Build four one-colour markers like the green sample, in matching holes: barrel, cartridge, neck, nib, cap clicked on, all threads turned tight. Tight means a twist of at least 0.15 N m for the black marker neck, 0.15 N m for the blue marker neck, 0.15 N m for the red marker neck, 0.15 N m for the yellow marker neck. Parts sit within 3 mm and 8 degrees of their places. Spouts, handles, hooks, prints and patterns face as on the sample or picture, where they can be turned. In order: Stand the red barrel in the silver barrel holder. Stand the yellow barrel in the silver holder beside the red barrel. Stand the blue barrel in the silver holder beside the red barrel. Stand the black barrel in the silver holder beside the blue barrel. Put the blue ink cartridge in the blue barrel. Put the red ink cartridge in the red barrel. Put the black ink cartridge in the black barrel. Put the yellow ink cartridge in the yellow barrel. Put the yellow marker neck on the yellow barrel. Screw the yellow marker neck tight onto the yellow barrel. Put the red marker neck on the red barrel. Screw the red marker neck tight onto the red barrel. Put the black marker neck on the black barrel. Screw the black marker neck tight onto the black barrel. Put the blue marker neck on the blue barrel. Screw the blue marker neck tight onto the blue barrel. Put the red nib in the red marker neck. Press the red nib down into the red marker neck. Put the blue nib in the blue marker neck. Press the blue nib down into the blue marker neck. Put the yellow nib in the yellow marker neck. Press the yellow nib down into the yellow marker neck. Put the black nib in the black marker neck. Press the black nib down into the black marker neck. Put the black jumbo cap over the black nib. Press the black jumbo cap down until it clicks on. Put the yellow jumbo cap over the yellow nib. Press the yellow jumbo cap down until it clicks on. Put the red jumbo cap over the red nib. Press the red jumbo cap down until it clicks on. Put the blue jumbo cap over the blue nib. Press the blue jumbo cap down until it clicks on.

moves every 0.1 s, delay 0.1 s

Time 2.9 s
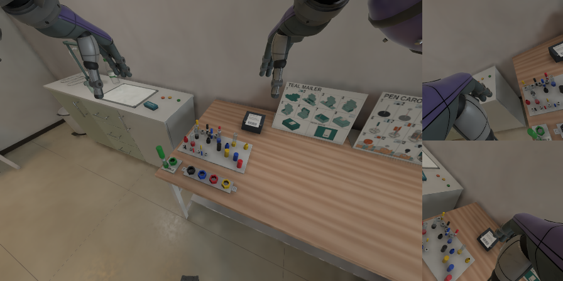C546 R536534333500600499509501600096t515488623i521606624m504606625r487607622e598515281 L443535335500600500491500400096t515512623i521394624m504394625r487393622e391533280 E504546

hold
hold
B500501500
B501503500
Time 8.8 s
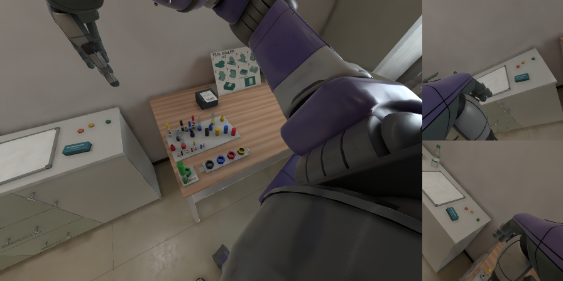C550 R445532324500600500430500571096t515488623i521606624m504606625r487607622e525513338 L384533256500600500570500429096t515512623i521394624m504394625r487393622e391532180 E455550

Ri498500500m500480498r500487501
Ri496500500m501453483r500460494
Ri495500500m502444459r502439468
Rm502460454r503449451
Ri498500500m501484467r503475452
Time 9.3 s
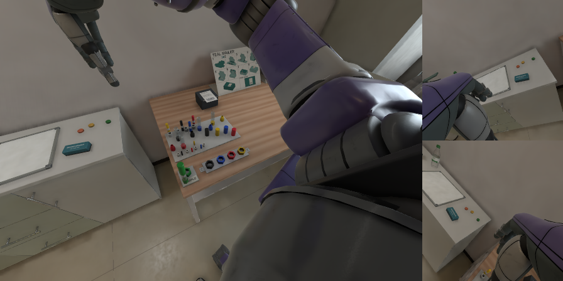C550 R445532324500600500430500571085t515488623i518605624m505571617r487578620e525513338 L384533256500600500570500429096t515512623i521394624m504394625r487393622e391532180 E455550

Rm501497486
Rr500500491
Rr500500498
R500501499
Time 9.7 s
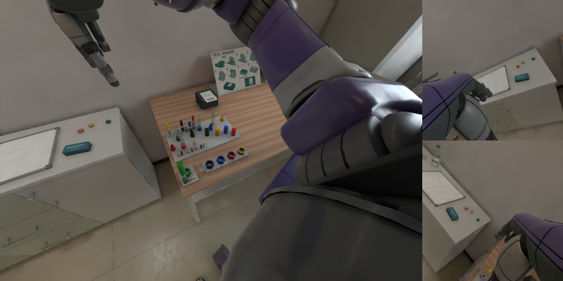C550 R445532324500600500430500571072t515488623i516605624m506544575r490540567e525513338 L384533256500600500570500429096t515512623i521394624m504394625r487393622e391532180 E455550

R498502496497500501500
R495504492493499503500
R492507487489499505500e501506501
R491509481485499506500e503508502
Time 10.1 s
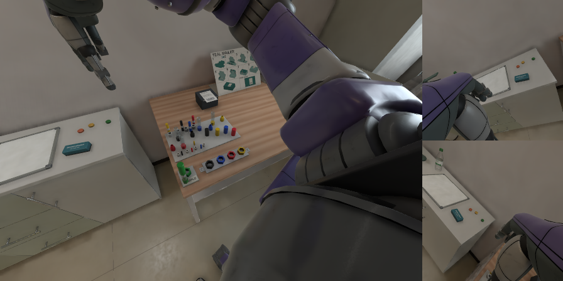C550 R444533321497600493429503571072t515488623i516605624m506544575r490540567e525514338 L384533256500600500570500429096t515512623i521394624m504394625r487393622e391532180 E455550

R489508476481500507500e502509502
R488508471476501508500e502512502
R487505466471501509500e503513502
R488501462466502509500e505518503
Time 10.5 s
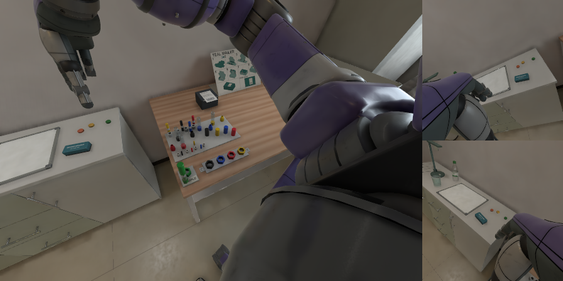C550 R438537308486591462429517568072t515488623i516605624m506544575r490540567e526518339 L383533256500600500570500429096t515512623i521394624m504394625r487393622e391532180 E455550

R489495460461504508500e503519502
R489486460455506507500e506520502
R491478464451508505500e507521502
R492471471447510502500e508523501
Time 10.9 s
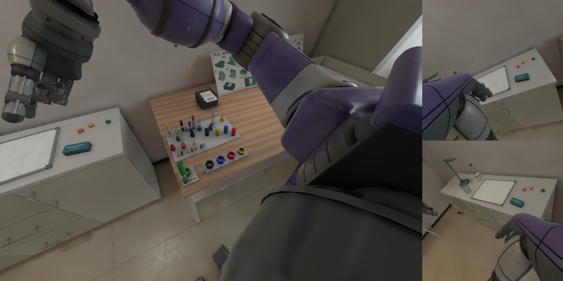C550 R432531289472550418429547553072t515488623i516605624m506544575r490540567e528526340 L384533256500600500570500429096t515512623i521394624m504394625r487393622e391532180 E455550

R492465482443511500500e509524500
R492458495438512498500e511524499
R493458511434512494500e512526499
R493458528431512491500e512524498
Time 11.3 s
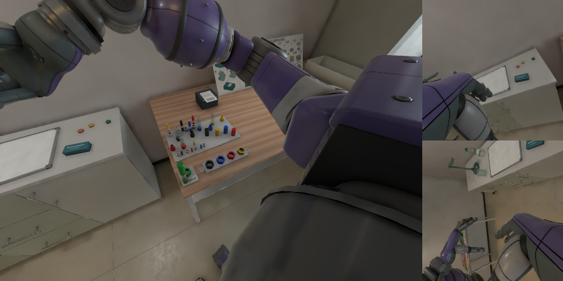C550 R428512283456472415436576507072t515488623i516605624m506544575r490540567e531536340 L383533256500600500570500429096t515512623i521394624m504394625r487393622e391532180 E455550

R494463545427511489500e512522497
R495471560424510487500e515519497
R495488571424509486500e515516497
R496506578422508486500
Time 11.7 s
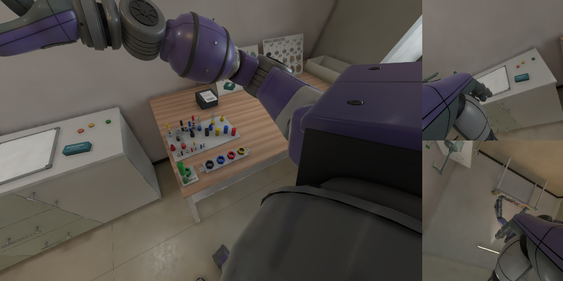C550 R425495308437423491444554437072t515488623i516606624m506544575r490540567e537544339 L384533256500600500570500429096t515512623i521394624m504394625r487393622e391532180 E455550

R499526577423508486500
R503543572425509487500
R508559564426511487500
R513569551430513488500
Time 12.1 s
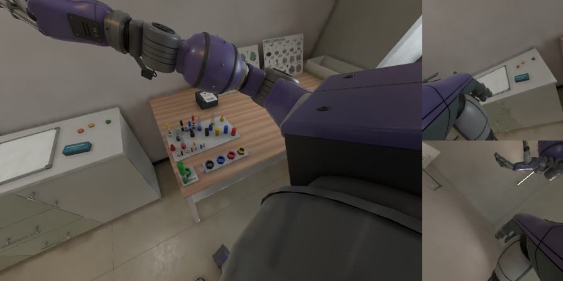C550 R425507340429466562439485422072t515488623i516606624m506544575r490540567e544551337 L384533256500600500570500429096t515512623i521394624m504394625r487393622e391532180 E455550

R519577538432515488500e515507496
R523577523438516488500
R528577511442517487500
R531570500448518487500
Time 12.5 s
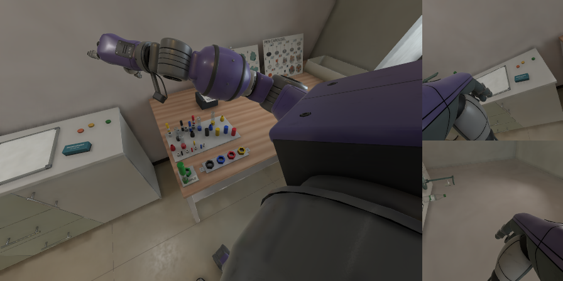C550 R435547358449558563419442488072t515488623i516606624m506544575r490540567e550555335 L384533255500600500570500429096t515512623i521394624m504394625r487393622e391532180 E455550

R533563494454519486500
R533552495462519486500
R533542502472519487500e505505496
R531533508480518487500e503506496
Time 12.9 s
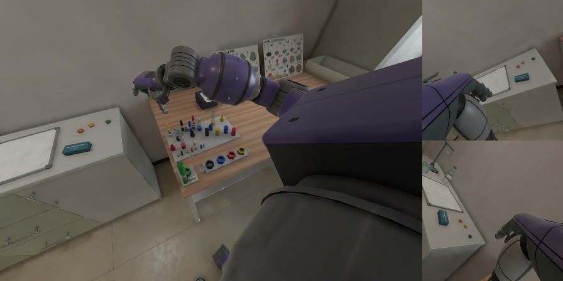C550 R451575355477595522416469544072t515488623i516606624m506544575r490540567e555557334 L384533255500600500570500429096t515512623i521394624m504394625r487393622e391532180 E455550

R527526510486515488500e500505498
R522519509489513490500e500504499
R519516507492511492500e500504499
R514509505495508494500e500502499
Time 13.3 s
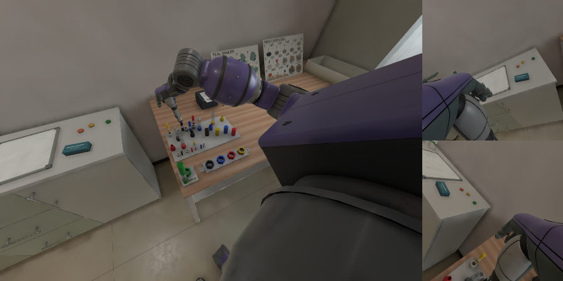C550 R463586358495600504425493566072t515488623i516606624m506544575r490540567e556559332 L384533255500600500570500429096t515512623i521394624m504394625r487393622e391532180 E455550

R510507502496505496500e500502499
R504503501
R500501500500500499500
hold
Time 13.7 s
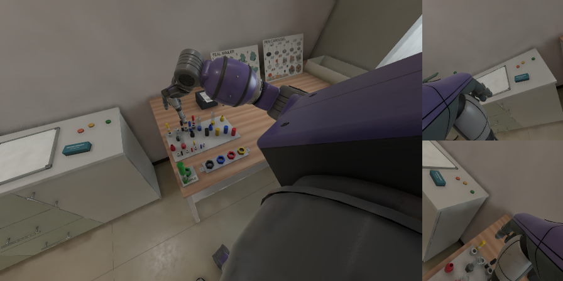C550 R466588359500600500429500571072t515488623i516606624m506544575r490540567e556560332 L384533256500600500570500429096t515512623i521394624m504394625r487393622e391532180 E455550

R500500500
hold
R500503500t500505501i500495501
R500509500t500511501i500490501
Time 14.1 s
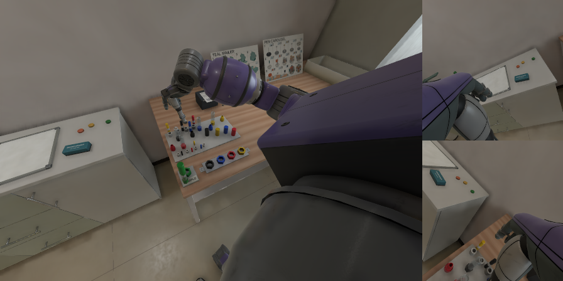C550 R466588359500600500429500570072t515488623i516606624m506544575r490540567e556560332 L384533256500600500570500429096t515512623i521394624m504394625r487393622e391532180 E455550

R500518500t500512501i500489501
R500526500t500513500i500487500
R500532500t500512500i500487500
R500534500t500513500i500487500
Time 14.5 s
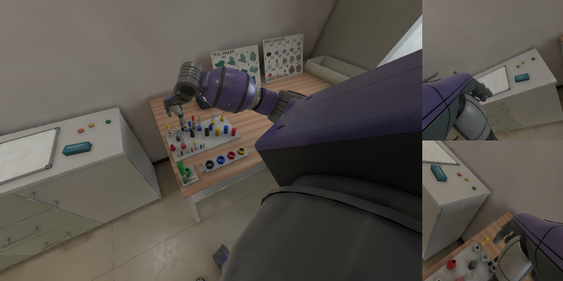C550 R466597359500600500429500570049t515503624i516590625m506544575r490540567e557562330 L384533256500600500570500429096t515512623i521394624m504394625r487393622e391532180 E455550

R500529500t500514500i500487500
R500520500t500512500i500487500
R500512500t500510500i500495500
R500505500t500503500i500496500
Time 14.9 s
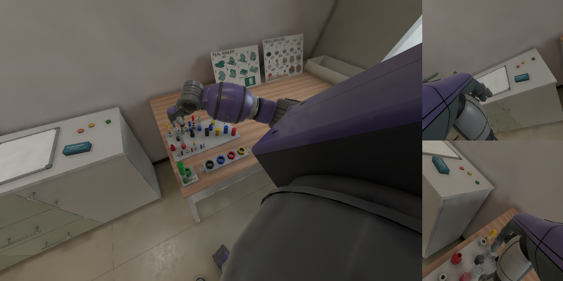C550 R466608359500600500429500570025t515518624i516574625m506544575r490540567e558567328 L384533255500600500570500429096t515512623i521394624m504394625r487393622e391532180 E455550

Rt500502500i500497500
Rt500498500i499500500
Rt501511498i501490498m500500498r500500498
Rt500502500i500499500m500500499r500500499
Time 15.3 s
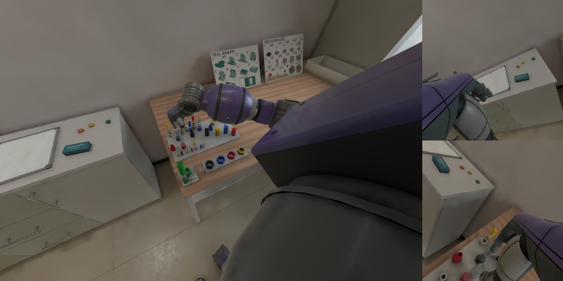C550 R466609359500600500429500570022t515521624i515572625m506544575r490540566e558567328 L384533256500600500570500429096t515512623i521394624m504394625r487393622e391532180 E455550

R500502501t501510498i501491498
R501506502t499497501i499504501m500500501r500500501
R501509502i499503501
R500511501
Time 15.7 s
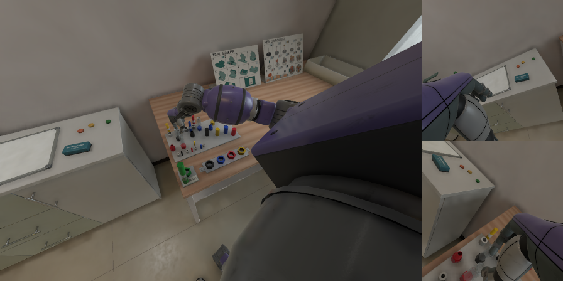C550 R467610359500600500429500570012t516528623i516565624m507543574r490540566e558568327 L384533256500600500570500429096t515512623i521394624m504394625r487393622e391532180 E455550

R500514500
R500516500
R500518500
R500518500
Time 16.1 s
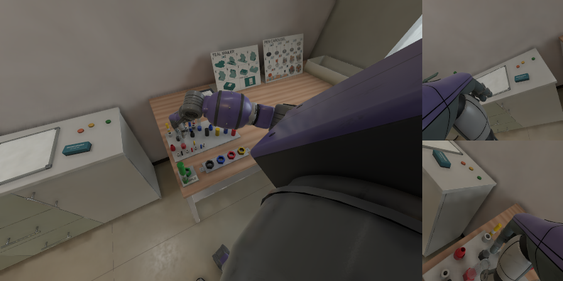C550 R467617359500600500429500570018t515524625i515570626m507544574r490540566e558570326 L384533256500600500570500429096t515512623i521394624m504394625r487393622e391532180 E455550

R500516500
R500512500
R500507500
R500503500
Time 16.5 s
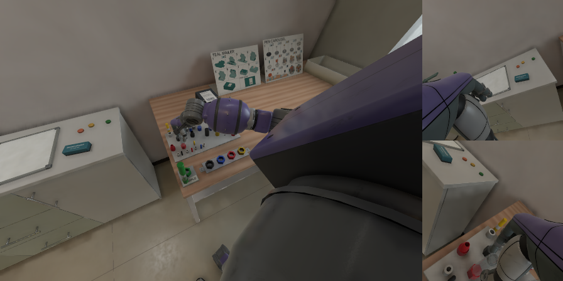C550 R467624359500600500429500570018t515524625i515570626m507544574r490540566e558572325 L384533255500600500570500429096t515512623i521394624m504394625r487393622e391532180 E455550

hold
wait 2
Rt500506500i500495500
hold
Rt500506500i500494500
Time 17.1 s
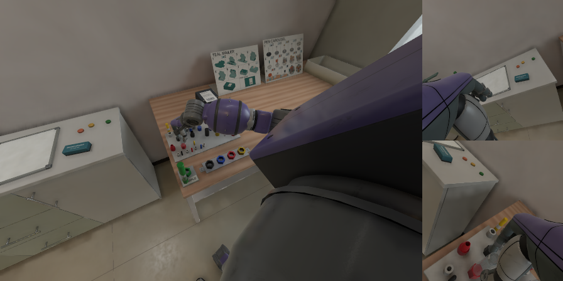C550 R467624359500600500429500570018t515524625i515570626m507544574r490540566e557573324 L384533256500600500570500429096t515512623i521394624m504394625r487393622e391532180 E455550

Rt500505500i500494500
Rt500504500i500494500
Rt500501500i500498500
Rt500505498i501494498m500500499r500500499
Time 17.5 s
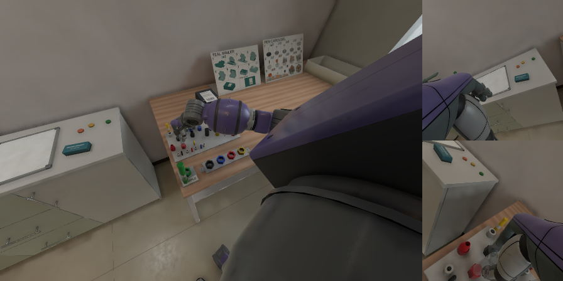C550 R467624359500600500429500570008t515530625i515563626m507544574r490540566e557573324 L384533256500600500570500429096t515512623i521394624m504394625r487393622e391532180 E455550

Rt501510496i502490496m500500497r500500497
Rt501514496i502487496
Rm500500497r500500497
R500495500m500500497r500500497
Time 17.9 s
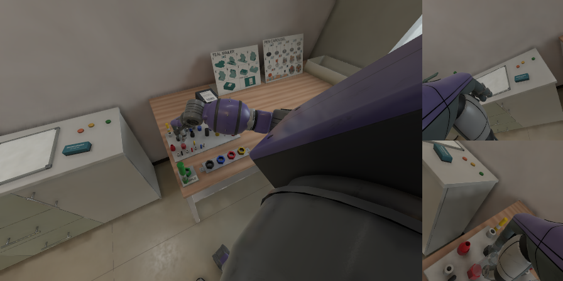C550 R467624359500600500429500570007t515531624i516562625m507544572r490540564e557573324 L384533256500600500570500429096t515512623i521394624m504394625r487393622e391532180 E455550

R500487500i502488496m500500497r500500497
R502479499500501501500m500500497r500500497
R507474498500502501500
R519476496500503500500m500500497r500501497e520482504
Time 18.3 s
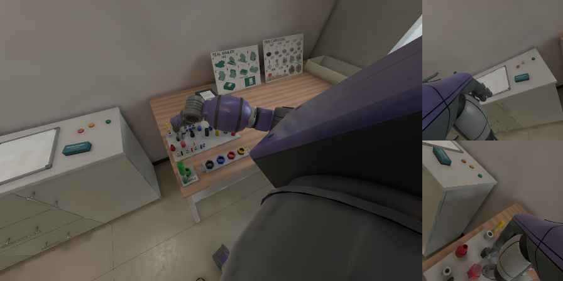C550 R467619359500600500429500571007t515531624i515562625m507544569r490540560e558571325 L384533255500600500570500429096t515512623i521394624m504394625r487393622e391532180 E455550

R534484492500503500500
R545492490500503500500m500500497r500501498
R548498489500502500500
R549502489500502500500m500501497r500501499
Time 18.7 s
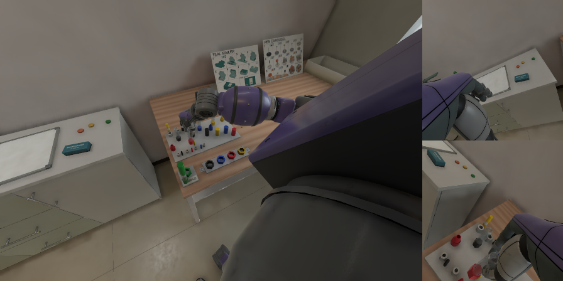C550 R481611356499600501433499574007t515531624i515562625m507544566r490541557e572561325 L384533255500600500570500429096t515512623i521394624m504394625r487393622e391532180 E455550

R549503489500503500500
R549503489500503500500
R549503489500502500500r499501499
R547504489500502500500e505437493
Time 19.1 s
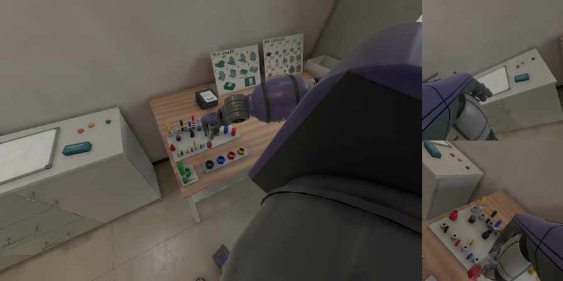C550 R502612351499600502436498577007t515531624i515562625m507545563r490542556e588535322 L384533255500600500570500429096t515512623i521394624m504394625r487393622e391532180 E455550

R546505489500503500500
R538505491
R526506494499502500500
R515506497
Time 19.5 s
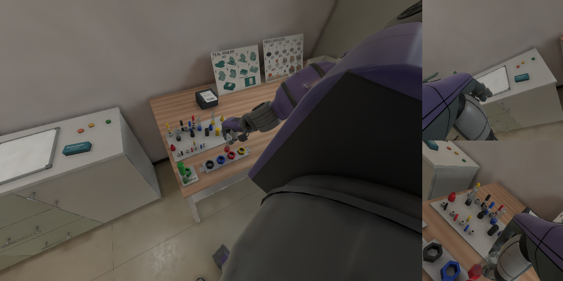C550 R522614346498600502438497578007t515531624i515562625m507545563r489543556e590513318 L384533256500600500570500429096t515512623i521394624m504394625r487393622e391532180 E455550

R506503500
hold
hold
hold
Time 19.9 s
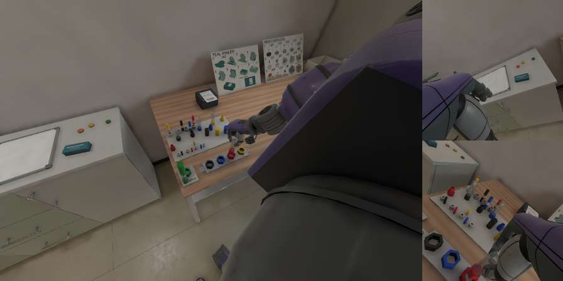C550 R526616345498600501439498579007t515531624i515562625m507545563r489543556e591512317 L384533255500600500570500429096t515512623i521394624m504394625r487393622e391532180 E455550

R501501500500501500500
R502503500500503499500
R501505500
R500506500500501500500
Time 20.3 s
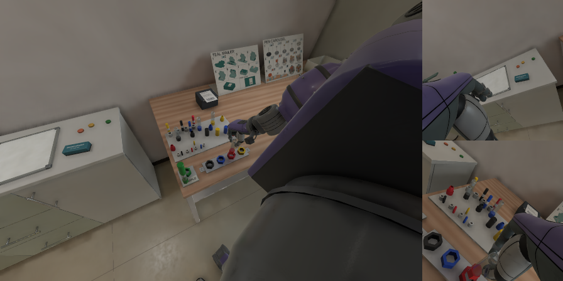C550 R526616345499600501441498580007t515531624i515562625m507545563r489543556e591513317 L384533255500600500570500429096t515512623i521394624m504394625r487393622e391532180 E455550

R500506500
R500505500
R500505500
R500506500
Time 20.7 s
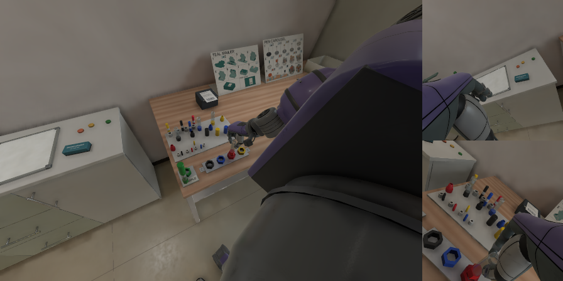C550 R526619345499600501441498581007t515531624i515562625m507545563r489543556e591515317 L384533255500600500570500429096t515512623i521394624m504394625r487393622e391532180 E455550

R500506501
R500505501
R500505500
R500505499
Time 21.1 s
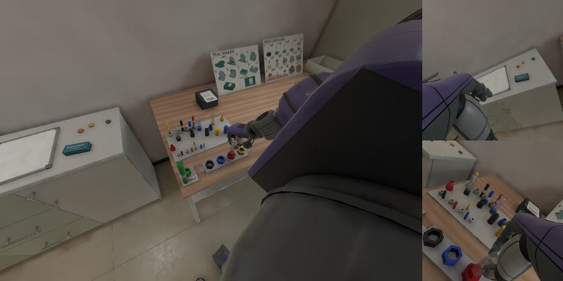C550 R526621345499600501441498581007t515531624i515562625m507545563r489543556e591518318 L384533255500600500570500429096t515512623i521394624m504394625r487393622e391532180 E455550

R500505500
R501506500
R501505500
hold
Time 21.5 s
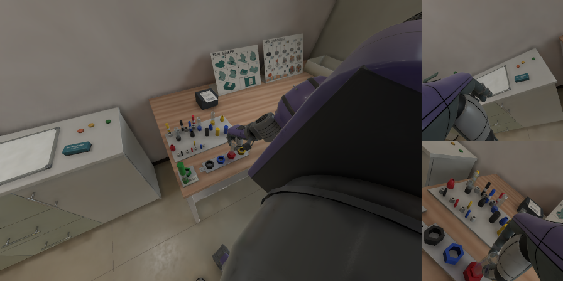C550 R526624345499600501441498581007t515531624i515562625m507545563r489543556e591520318 L384533255500600500570500429096t515512623i521394624m504394625r487393622e391532180 E455550

hold
Rt501510497i501490497
R500500500500499500500t500504499i500496499
Rt500499500i500501500
R500500500500499500500t500499500i500501500
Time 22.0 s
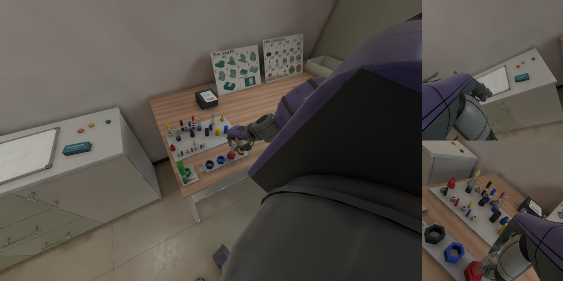C550 R526624345499600501441498581008t515531624i515562625m507545563r489543556e591520318 L384533255500600500570500429096t515512623i521394624m504394625r487393622e391532180 E455550

R500500500500499500500t500498500i500502500
R500498500500499500500t500498500i500502500
R500491500t500495500i500505500m500500501r500500501
R499483501500501500500t500494500i500505500m500499505r500499505
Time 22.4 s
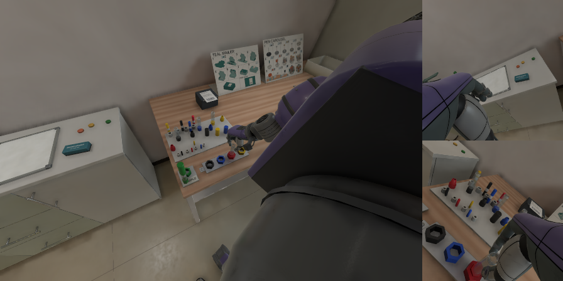C550 R526623345499600501440498580012t515529624i515565626m507545563r489543556e591520318 L384533255500600500570500429096t515512623i521394624m504394625r487393622e391532180 E455550

R497477506500503500500i500504500m500499506
R494475514500503500500m499500506r501499505
R490483526500504500500m499500506r501499505
R486494537499504500500m500500502r501499505
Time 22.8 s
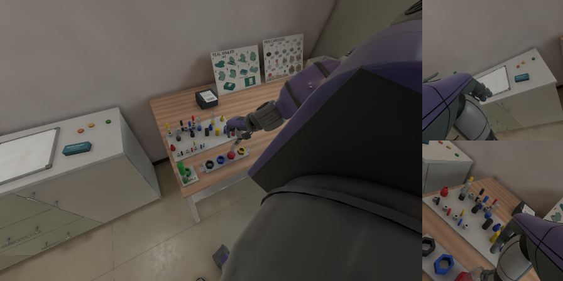C550 R524614350499600502443498582019t515523624i515570626m506544569r490542561e590512317 L384533256500600500570500429096t515512623i521394624m504394625r487393622e391532180 E455550

R483499544499503500500m500500502r500499504
R481500547500503500500m500500502
R480501549501504500500
R482501548501505499500m500500502
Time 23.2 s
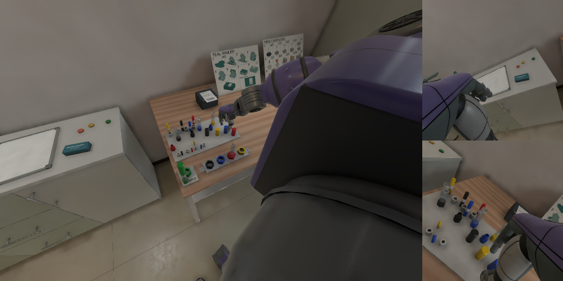C550 R517613369500600501447499585019t515523624i515570626m506544572r490540566e588522321 L384533255500600500570500429096t515512623i521394624m504394625r487393622e391532180 E455550

R483501549500504500500
R482501547500503500500m500500501
R480501545501503500500
R482502540501503499500
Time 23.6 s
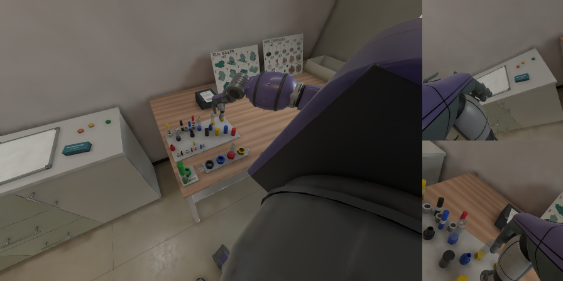C550 R510614388500600500452500588019t515523624i515570626m506544574r490540566e582553322 L384533255500600500570500429096t515512623i521394624m504394625r487393622e391532180 E455550

R486504530501503499500
R491506519
R496504509501501500500
R499501503501501500500
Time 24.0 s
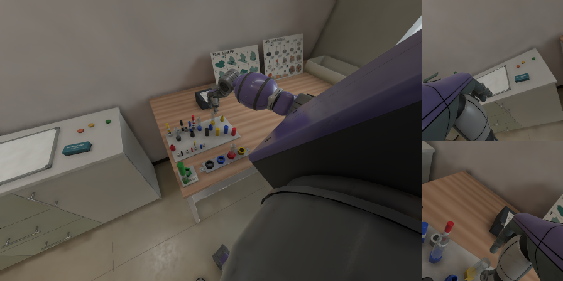C550 R505616401500600499455501590019t515523624i515570626m506544574r490540566e568563326 L384533255500600500570500429096t515512623i521394624m504394625r487393622e391532180 E455550

hold
R500500500
R500501500
R500506501
R500512501
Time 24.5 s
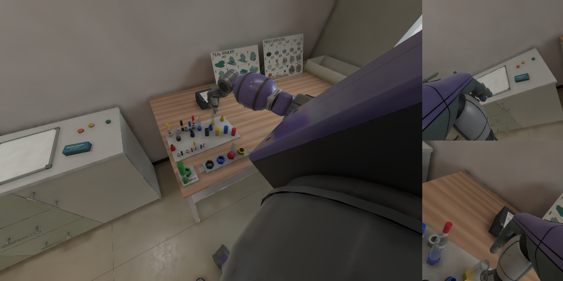C550 R504616402500600500456500590019t515523624i515570626m506544574r490540566e567563326 L384533256500600500570500429096t515512623i521394624m504394625r487393622e391532180 E455550

R500515500
R500514500
R500512500
R500508500
